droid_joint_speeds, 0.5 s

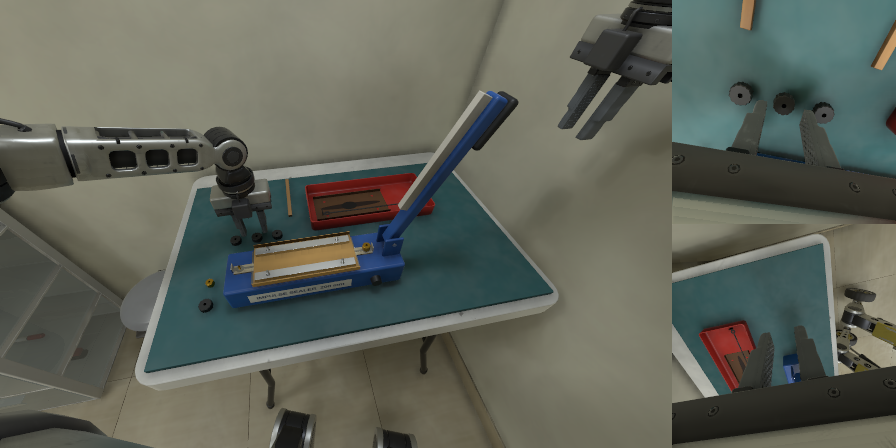R joints 120 38 -112 67 -68 96 -84, 532 -284 324, 0 0 -100, -94 -34 0, 24. L joints 86 48 -106 88 88 -71 63, 482 267 54, 0 0 -100, 37 -93 1, 37. Torso joints 363. Base. Head 9 47. Camera 119 13 496, 67 11 -73, 16 -99 0

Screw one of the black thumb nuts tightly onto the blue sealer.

[0.00, 0.00, 0.00, 0.00, 0.00, 0.00, 0.00, 0.78, -0.06, -0.03, -0.01, -0.04, -0.03, 0.04, 0.00, 0.70, 0.000, 0.000, 0.000, 0.000, 0.00, 0.00]
